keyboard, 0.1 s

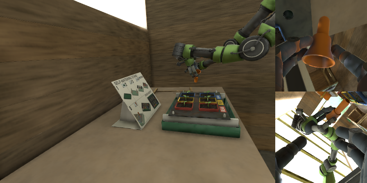R 411 108 1209, -34 6 -94, 70 68 -22, 44, tips 0 -31 145, 12 30 146, -12 30 146. L 380 140 1010, 49 83 25, 39 -47 79, 30, tips 0 23 145, 12 -21 145, -12 -26 147. Base. Camera 356, -2 22 98, 100 9 0

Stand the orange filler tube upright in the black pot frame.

R> x1 L> a2 f8 s4 k5 q2 x15
